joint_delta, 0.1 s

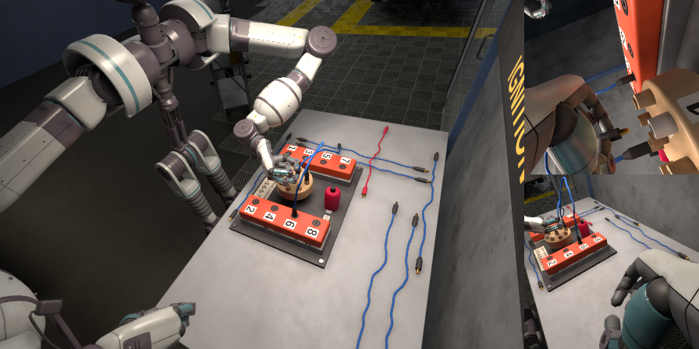R joints 18 82 -10 87 123 -87 -29, 464 -570 249, -49 34 -80, 74 64 -18, 6, tips 24 39 133, 26 77 135, 8 54 93. L joints 86 30 -123 132 -28 -87 30, 531 -26 169, 94 25 -23, -27 96 -5, 0, tips 17 -46 132, 27 -73 135, 9 -57 76. Torso joints 563. Base. Camera 800 -596 807, -43 57 -70, 87 48 -14

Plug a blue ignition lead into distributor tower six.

R499500500500500500500499t500500500i500500500m500500500 L501500501501502499498500t508488495i502513493m500500500 B500500500
